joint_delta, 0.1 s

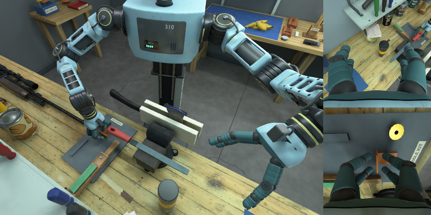R joints 30 56 -50 111 -119 80 65, 420 -228 38, 5 13 -99, -93 36 0, 21, tips 18 -19 131, 19 19 131, -19 19 131, -19 -19 131. L joints 73 44 -33 68 -87 90 -132, 623 263 388, 36 -65 -67, -87 -49 0, 112, tips 19 66 131, 19 -66 131, -19 -66 131, -19 66 131. Torso joints 794. Base. Camera 782 142 753, -62 -13 -77, -20 98 0

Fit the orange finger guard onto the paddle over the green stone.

R500500500500500500500490t500506500i500496500m500495500r500504500 Lm500500500r500500500 B500500500
